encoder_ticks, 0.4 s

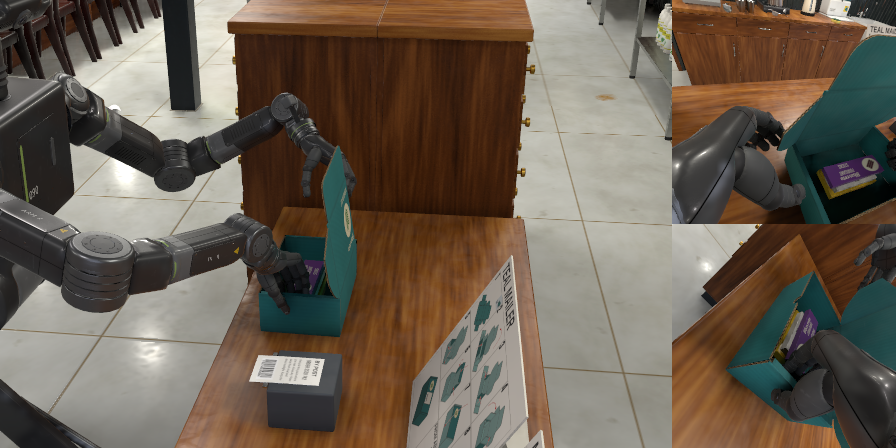R joints 80 25 -95 85 87 -39 -40, 524 18 61, 31 1 -95, -2 100 0, 3, tips 14 34 124, 19 53 125, 5 53 125, -12 53 121, -28 51 110. L joints 36 37 1 83 74 -79 15, 555 308 170, -2 -70 -71, -100 3 0, 61, tips 15 -10 124, 21 -87 125, 4 -84 125, -13 -85 122, -27 -87 109. Torso joints 295. Base. Camera 827 -1425 929, -13 89 -43, 99 14 0
2960,2327,973,3012,3040,1600,1596,3,14,34,124,19,53,125,5,53,125,-12,53,121,-28,51,110,2457,2471,2054,2995,2894,1154,2223,61,15,-10,124,21,-87,125,4,-84,125,-13,-85,122,-27,-87,109,295,0,0,2048

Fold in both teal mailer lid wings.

2953,2326,970,3006,3040,1605,1594,0,20,69,107,20,35,116,5,45,121,-12,51,120,-26,49,109,2403,2452,2043,3123,2860,1167,2317,58,15,-11,124,21,-85,125,4,-82,125,-13,-83,122,-27,-85,109,295,0,0,2048
